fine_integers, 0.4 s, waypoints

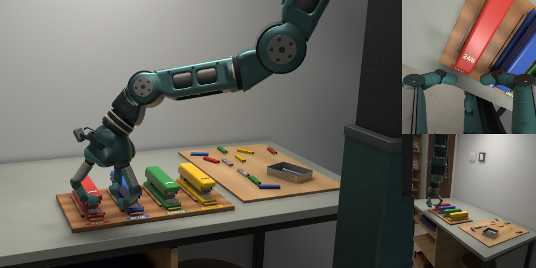R 269 414 56, 10 0 -100, 0 -100 0, 46, tips 0 -32 137, 27 16 136, -27 16 136. Base. Camera -759 659 473, 89 -38 -25, -39 -92 3
26870,41437,5609,31348,-51,1543,4597,0,-3156,13663,2694,1555,13630,-2700,1559,13629,0,0,0

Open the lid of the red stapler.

29060,41721,3506,31380,25,1702,4626,0,-3165,13681,2753,1574,13671,-2756,1576,13669,0,0,6
